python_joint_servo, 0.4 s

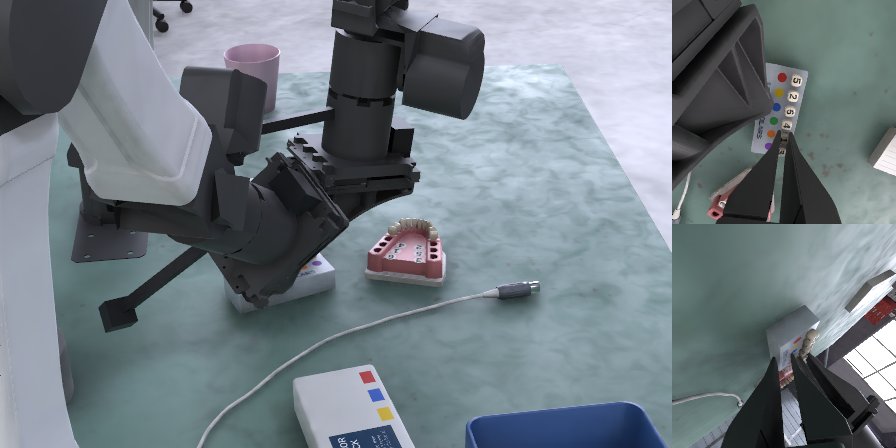R joints 70 9 136 -18 102 45, 212 100 886, 46 66 -59, -46 75 48, 15. L joints 30 8 119 60 84 49, 233 140 894, -16 -3 -99, -33 95 2, 8. Camera 195 -675 1359, 8 87 -48, 99 -11 -3
right.servo_j([1.216, 0.152, 2.379, -0.315, 1.774, 0.789])
right.gripper.move(0.015)
left.servo_j([0.530, 0.134, 2.076, 1.053, 1.465, 0.857])
left.gripper.move(0.008)

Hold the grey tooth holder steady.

right.servo_j([1.215, 0.152, 2.379, -0.315, 1.771, 0.789])
right.gripper.move(0.014)
left.servo_j([0.532, 0.123, 2.058, 1.080, 1.466, 0.854])
left.gripper.move(0.000)
